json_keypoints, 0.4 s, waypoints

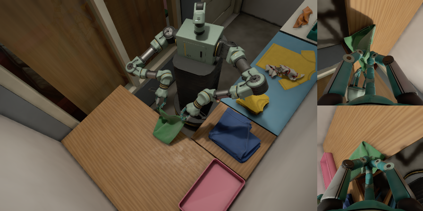R 503 -114 935, 70 -3 -71, -71 -7 -70, 2, tips 0 -10 147, -3 7 144, -9 2 149. L 536 110 992, 51 -42 -75, 84 43 33, 0, tips 0 4 148, 10 -7 148, -6 -3 147. Base. Camera 973 377 2204, -33 -34 -88, -47 87 -16
{"right": {"points": [418.5, -110.2, 1020.0, 510.7, -113.0, 942.5, 495.4, -114.6, 927.4], "thumb": [0.0, -9.8, 147.2], "index": [-2.6, 6.9, 143.6], "middle": [-8.9, 1.9, 148.6]}, "left": {"points": [475.3, 160.1, 1081.9, 544.8, 114.2, 994.8, 527.9, 105.6, 988.2], "thumb": [0.0, 4.4, 148.0], "index": [10.4, -7.2, 148.4], "middle": [-6.4, -2.6, 147.4]}, "base": [0.0, 0.0, 0.000]}

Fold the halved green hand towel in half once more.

{"right": {"points": [438.0, -118.4, 1075.8, 537.3, -119.6, 1002.3, 493.2, -132.9, 966.3], "thumb": [0.0, 19.7, 127.0], "index": [-25.3, -14.2, 118.1], "middle": [28.7, -16.4, 114.6]}, "left": {"points": [474.2, 159.8, 1112.1, 560.3, 129.5, 1028.1, 508.0, 100.1, 1008.8], "thumb": [0.0, -26.7, 125.3], "index": [-26.4, 14.8, 115.3], "middle": [27.8, 16.4, 114.7]}}
